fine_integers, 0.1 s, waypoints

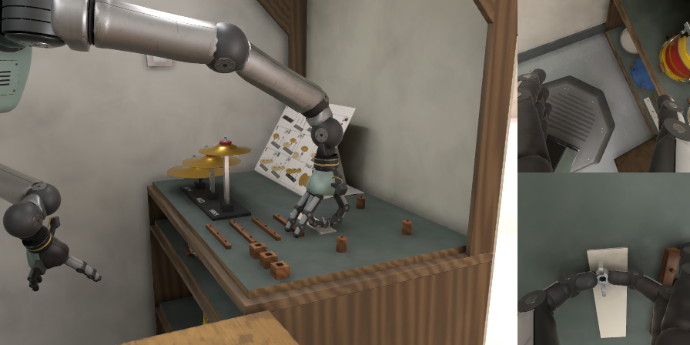R 528 -636 826, -2 -1 -100, -76 65 1, 9, tips 0 -16 128, 23 90 139, 0 11 130, -23 90 139. L 207 -81 712, 53 15 -83, 37 -93 6, 126, tips 0 76 145, 23 -74 147, 0 -74 147, -23 -74 147. Base. Camera -594 -1017 1254, 87 44 -24, 45 -89 -1
52782,-63583,82571,13137,-28341,-7,942,0,-1580,12818,2303,8986,13915,0,1132,13011,-2303,9023,13887,20731,-8084,71239,-29042,-5812,-8963,12610,0,7573,14487,2303,-7404,14655,0,-7404,14655,-2303,-7404,14655,0,0,0

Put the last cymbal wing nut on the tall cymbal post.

52963,-63193,84831,13147,-28356,40,0,0,-851,12414,2303,8516,14204,0,-98,12288,-2303,8275,14309,20721,-8128,71321,-29032,-5800,-8934,12610,0,7573,14486,2303,-7404,14656,0,-7404,14656,-2303,-7404,14656,1,-63,5
